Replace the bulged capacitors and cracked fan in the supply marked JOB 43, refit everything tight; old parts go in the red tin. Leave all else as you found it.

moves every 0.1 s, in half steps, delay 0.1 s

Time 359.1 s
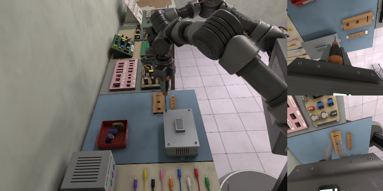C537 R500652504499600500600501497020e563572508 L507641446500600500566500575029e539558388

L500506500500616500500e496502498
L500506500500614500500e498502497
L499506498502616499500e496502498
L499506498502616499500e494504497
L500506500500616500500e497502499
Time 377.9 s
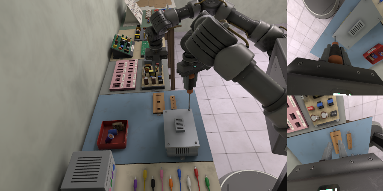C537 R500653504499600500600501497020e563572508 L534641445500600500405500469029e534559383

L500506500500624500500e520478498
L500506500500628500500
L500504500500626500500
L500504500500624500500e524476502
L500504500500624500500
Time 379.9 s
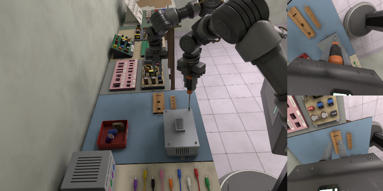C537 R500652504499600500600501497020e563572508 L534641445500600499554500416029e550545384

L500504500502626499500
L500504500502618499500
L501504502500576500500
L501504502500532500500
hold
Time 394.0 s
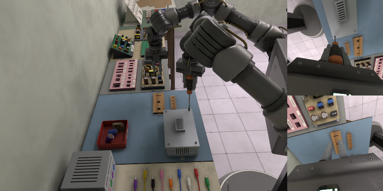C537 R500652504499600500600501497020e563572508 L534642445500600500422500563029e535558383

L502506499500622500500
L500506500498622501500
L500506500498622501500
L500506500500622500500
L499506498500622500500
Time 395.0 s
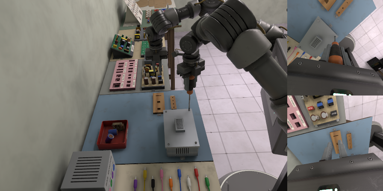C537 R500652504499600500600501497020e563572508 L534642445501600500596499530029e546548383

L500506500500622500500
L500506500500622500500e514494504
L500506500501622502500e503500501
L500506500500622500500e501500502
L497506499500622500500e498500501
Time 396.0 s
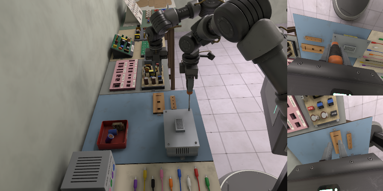C537 R500652504499600500600501497020e563572508 L534642445500600500473500404029e553544386

L500506500500532500500
hold
hold
L500498500
L500492500500494500500
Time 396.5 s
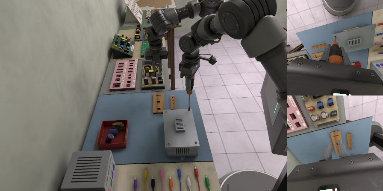C537 R500652504499600500600501497020e563572508 L534642445500600500452500412029e554544386

L500490500500452500500
L502494499500408500500
L502498499500386500500
L501500497500382500500
L502500499500380500500
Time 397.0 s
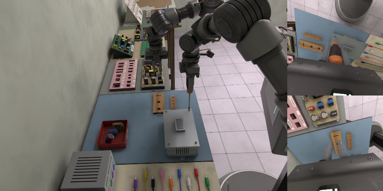C537 R500652504499600500600501497020e563572508 L534641445500600500526500403029e549546384

L502500499500382500500
L502500499500380500500
L500500500500382500500
L501500502500380500500e479518500
L501500502500382500500
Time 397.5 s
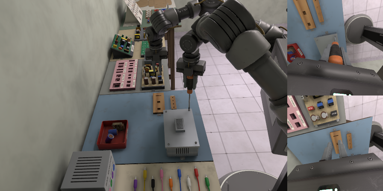C537 R500652504499600500600501497020e563572508 L534641445501600500597500477029e542551382

L501500502498384501500
L500500500500380500500
L502500499500380500500
L500500500500382500500
L500500500500380500500
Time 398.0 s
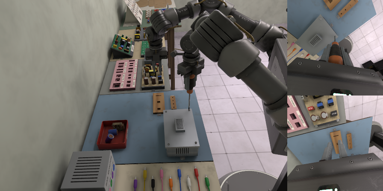C537 R500652504499600500600501497020e563572508 L534641445500600500566500575029e536557382

L500500500500382500500e490514503
L500500500500382500500e499502503
L500498500500382500500e504496502
L500498500500382500500e501500502
L500500500500382500500e504496502
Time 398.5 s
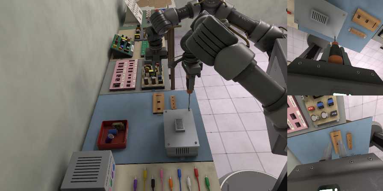C537 R500652504499600500600501497020e563572508 L534641445500600500465500594029e534559383

L500500500500382500500
L500500500500390500500
L500506500500430500500
L500510500500480500500
L502508499500542500500
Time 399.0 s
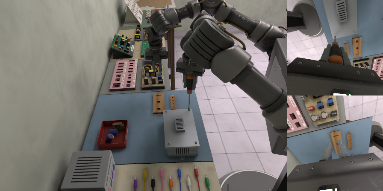C537 R500653504499600500600501497020e563572508 L534642445500600500412500547029e532562383

L500506500500592500500
L500506500500616500500
L500506500500620500500
L500506500500622500500e522476499
L500506500498624501500
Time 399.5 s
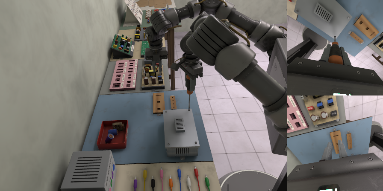C537 R500653504499600500600501497020e563572508 L534642445501600500487500599029e536557383

L502506499499622503500
L502506499501624502500
L499506498500624500500
L499506498500622500500e527476503
L500506500500622500500
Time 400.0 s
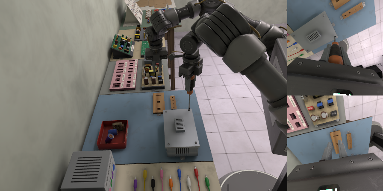C537 R500652504499600500600501497020e563572508 L534642445501600500575499566029e540552383

L500506500499622503500
L500506500499622503500
L499506498500622500500
L499506498500622500500
L499506498500620500500e514492504
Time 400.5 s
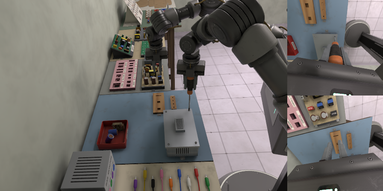C537 R500652504499600500600501497020e563572508 L534642445500600500590500456029e549546384

L500506500500622500500e502500503
L498506501500624500500
L498506501500622500500e498502501
L500506500500624500500
L500506500500622500500
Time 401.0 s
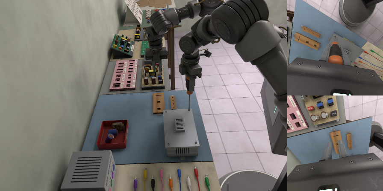C537 R500652504499600500600501497020e563572508 L534642445500600500503500400029e550545385

L500506500500616500500
L500506500500574500500
L500506500500530500500
hold
hold
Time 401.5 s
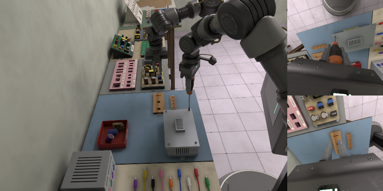C537 R500652504499600500600501497020e563572508 L534642445500600500451500413029e554544386

L500498500
L500492500500494500500
L500490500500454500500
L502494499500408500500
L502498499500386500500
L500500500500382500500
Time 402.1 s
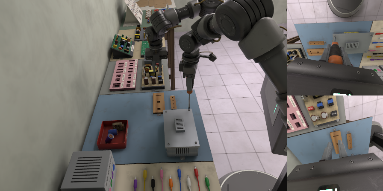C537 R500652504499600500600501497020e563572508 L534641445500600500492500400029e550545384

L500502500500382500500
L502500499500380500500
L502498499500382500500
L502500499500382500500
L500500500500380500500
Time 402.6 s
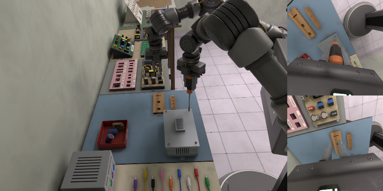C537 R500652504499600500600501497020e563572508 L534641445500600500584500445029e542550382

L500500500500380500500
L500500500500380500500
L502500499500382500500
L501500502500382500500
L501500502500380500500
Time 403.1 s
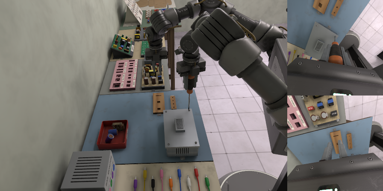C537 R500652504499600500600501497020e563572508 L534641445500600500588500548029e536557382

L500500500499380498500e489516504
L500500500499382498500e498504501
L500500500500382500500e503498501
L500500500498380501500e501500502
L500500500500380500500e503498501
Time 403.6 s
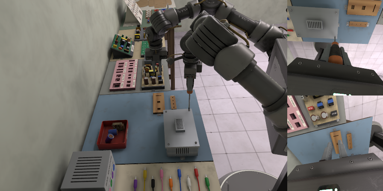C537 R500652504499600500600501497020e563572508 L534641445500600500500500600029e535559383

L500500500500380500500e498502501
L499498498500380500500e500500500
L500500500500390500500e498502501
L500506500500428500500
L500510500500480500500
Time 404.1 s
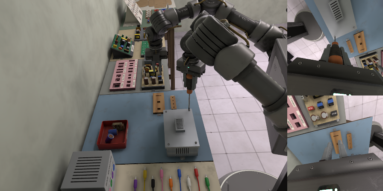C537 R500652504499600500600501497020e563572508 L534641445500600500414500552029e534559383

L500508500500540500500
L500506500500586500500
L502506499500610500500
L502506499500616500500
L502506499500616500500
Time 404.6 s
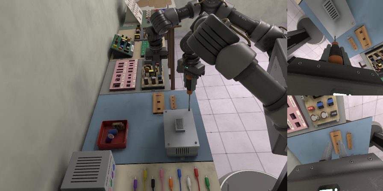C537 R500652504499600500600501497020e563572508 L534642445500600500454500589029e536557383

L500506500500616500500
L500506500498616501500
L502506499500616500500
L502506499501616502500e526478501
L499506498500616500500
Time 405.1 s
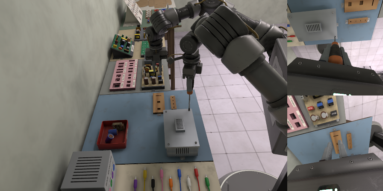C537 R500652504499600500600501497020e563572508 L534642445500600500551500586029e541552383

L500506500500616500500
L500506500500612500500
L500506500501574502500
L500506500501534502500
hold
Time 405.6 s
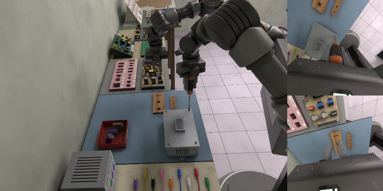C537 R500652504499600500600501497020e563572508 L534642445500600500597500524029e546548383

L500504500
L500504500500510500500
L500506500500532500500
L500506500500554500500
L502506499501568502500
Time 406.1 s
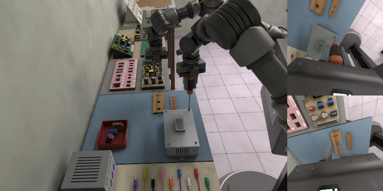C537 R500652504499600500600501497020e563572508 L534642445501600500599499511029e546548383

L502504499501566502500e520486507
L500504500500546500500
hold
hold
hold
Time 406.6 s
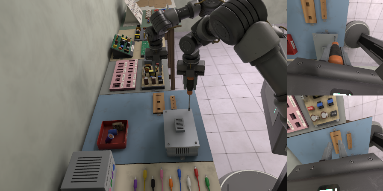C537 R500652504499600500600501497020e563572508 L534642445501600500597499477029e549546384

L502496499
L502488499
L502476499500508500500
L501464495500500500500
L502458476498460501500
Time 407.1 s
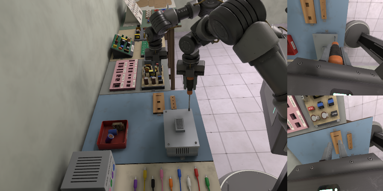C537 R499653504500600500600500497020e563572508 L534641445501600500597499477029e549545383

L503462452499414503500
L502494439500388500500
L494502434499382498500e461502437
L493502432499382498500e467502438
L498500432497382499500e469502437
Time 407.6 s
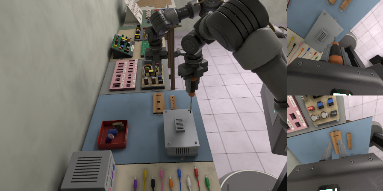C537 R500653504500600500600500497020e563572508 L533636430500600500576500565029e542543368

L502498432500384500500e470506436
L501498433500386500500e473506437
L496498433500384500500e478506437
L496500433499384498500e480506438
L498500432499382498500e484508436
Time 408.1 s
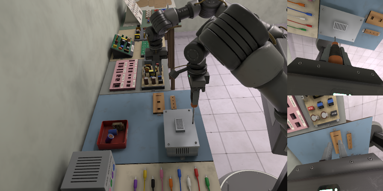C537 R500653504499600500600501497020e563572508 L533636412500600501482499598029e535545350

L500498431499382498500e488508435
L497500435498384501500e490508439
L497504442498384501500e492508447
L499510459499384498500e491510461
L499514475499384498500e490512478
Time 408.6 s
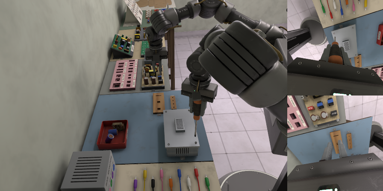C537 R500652504499600500600501497020e563572508 L533637396500600500405500533029e533547335

L500518488500382500500e487514494
L500518496500390500500e487514501
L500518500500428500500e489512504
L500516500500472500500e491508505
hold
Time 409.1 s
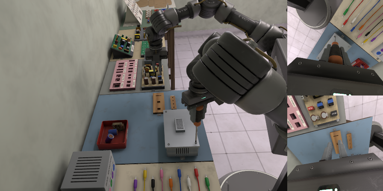C537 R500652504499600500600501497020e563572508 L532641395500600500408500460029e530550335

L500508500
hold
hold
L500508500500548500500
L500506500500594500500
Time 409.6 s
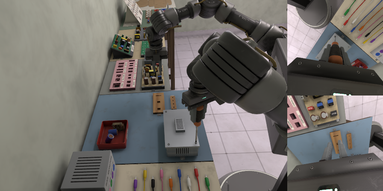C537 R500653504499600500600501497020e563572508 L533641395500600500404500470029e530550335

L500506500500616500500e501500502
L500508500500618500500
L500506500500618500500e503498501
L500504500500618500500
L500504500500618500500e501498502
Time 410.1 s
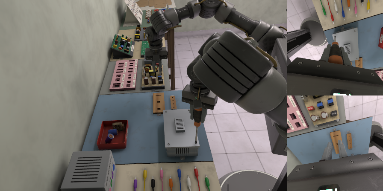C537 R500652504499600500600501497020e563572508 L533641395500600500426500567029e530550335

L500504500500618500500
L500504500500618500500e503496501
L500504500500620500500
L500504500500620500500
L500504500500618500500e503498501
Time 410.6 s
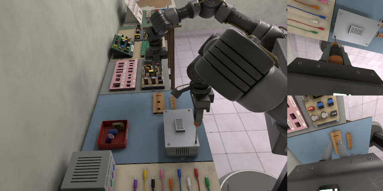C537 R500652504499600500600501497020e563572508 L533641395500600500521500598029e531549335

L500504500500620500500
L502504499500618500500
L502504499500618500500e502498499
L499504498502620499500
L499504498502618499500e503496498
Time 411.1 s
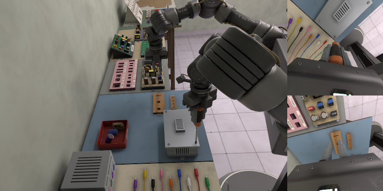C537 R500652504499600500600501497020e563572508 L533641395500600500595500530029e532548335

L499504498500620500500
L500504500500620500500
L500504500500620500500e502500503
L500504500500618500500
L500504500500616500500
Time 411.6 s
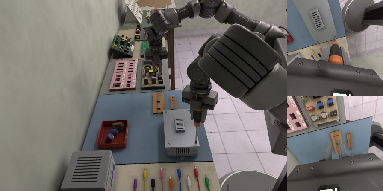C537 R500653504499600500600501497020e563572508 L533641395500600500574500432029e533547335

L499504498500620500500e501498502
L497504499499620498500
L498504501499620498500
L500504500500610500500e503498505
L500504500500572500500
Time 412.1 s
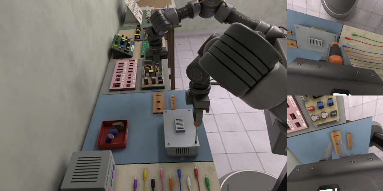C537 R500652504499600500600501497020e563572508 L533641395500600500479500402029e533547336

L500504500500528500500
hold
hold
L500498500
L500492500500494500500
L502490499500454500500
